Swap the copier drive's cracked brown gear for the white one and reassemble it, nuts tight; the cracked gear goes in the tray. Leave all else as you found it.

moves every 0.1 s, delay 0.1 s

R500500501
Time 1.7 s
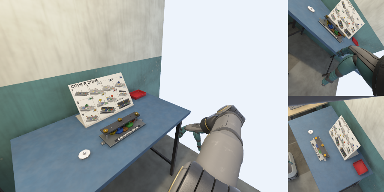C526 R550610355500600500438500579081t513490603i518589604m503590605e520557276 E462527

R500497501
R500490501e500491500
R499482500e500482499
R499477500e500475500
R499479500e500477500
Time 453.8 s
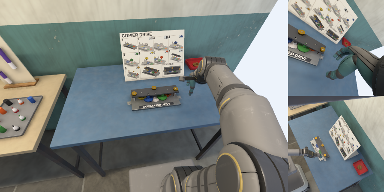C547 R553606361500600500520500598050t512508604i520571605m505571605e536550258 E491547

hold
hold
hold
hold
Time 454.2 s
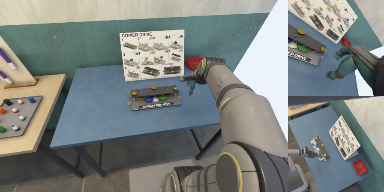C547 R554606361500600500520500598050t512508604i520571605m505571605e536550258 E491547

hold
hold
hold
hold
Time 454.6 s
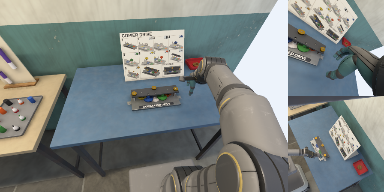C547 R554606361500600500520500598050t512508604i520571605m505571605e536550258 E491547

done
